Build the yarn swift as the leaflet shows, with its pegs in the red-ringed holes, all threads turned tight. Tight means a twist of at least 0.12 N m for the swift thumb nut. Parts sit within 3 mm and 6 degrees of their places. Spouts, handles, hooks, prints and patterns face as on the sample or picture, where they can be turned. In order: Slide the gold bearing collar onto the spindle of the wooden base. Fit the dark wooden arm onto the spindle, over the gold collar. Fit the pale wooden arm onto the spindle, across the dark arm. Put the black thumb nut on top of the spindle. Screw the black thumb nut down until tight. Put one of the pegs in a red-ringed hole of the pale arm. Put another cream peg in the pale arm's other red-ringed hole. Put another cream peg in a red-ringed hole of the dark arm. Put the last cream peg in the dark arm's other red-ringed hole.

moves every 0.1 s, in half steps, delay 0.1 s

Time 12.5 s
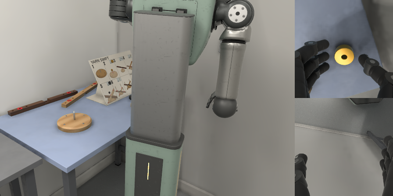C524 R611647566500600500405500533126t500425645i523574647m500574647r477574647e584609482 L534661658500600500590500543049t500534645i523468646m500468646r477468646e488544618

L498506499t500489500i500511500m500511500r500511500
L498504499t500499500i500501500m500501500r500501500
Lt500494499i500503500m500503500r500503500
Lt500501500i500502500m500500501r500502500
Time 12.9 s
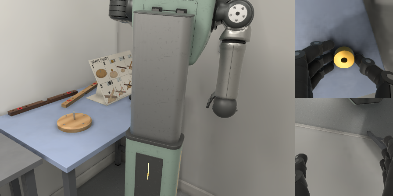C524 R611647566500600500405500533126t500425645i523574647m500574647r477574647e584609482 L534662658500600500590500543036t500528645i523474647m500474646r477475646e489545618

Li500505500m500500501r500504500
Lt500501500i500501500m500501500r500501500
L500500497t500495499i500501500m500503499r500501500
Lt500489497i500503499m500506498r500503499
L500498497t500486496i500505498m500507498r500505498
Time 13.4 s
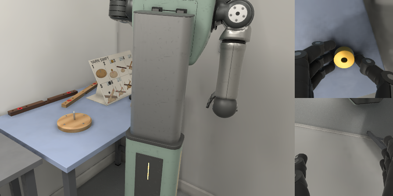C524 R611647566500600500405500533126t500425645i523574647m500574647r477574647e584609482 L534662658500600500590500543034t500527644i523477646m500475647r477477646e489545618

L500490497t500488497
L497478497i500504499m500510498r500504499
L497462497500498500500t500492498m500513497
L492448494500496500500i500502500r500502500
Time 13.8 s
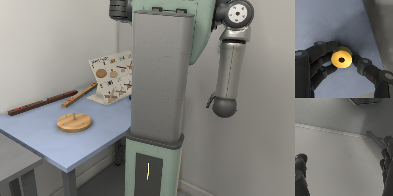C524 R611647566500600500405500533126t500425645i523574647m500574647r477574647e584609482 L534659658499600500590500543031t500521643i523483645m500473647r477482645e487542619

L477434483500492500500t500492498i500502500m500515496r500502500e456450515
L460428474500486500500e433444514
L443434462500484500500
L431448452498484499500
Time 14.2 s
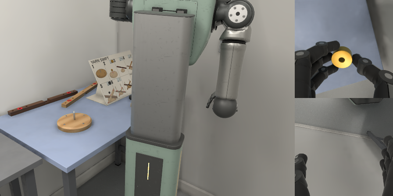C524 R611647566500600500405500533126t500425645i523574647m500574647r477574647e584609482 L528646654499600501587500550030t500522644i523485645m500474647r477484645e472531622

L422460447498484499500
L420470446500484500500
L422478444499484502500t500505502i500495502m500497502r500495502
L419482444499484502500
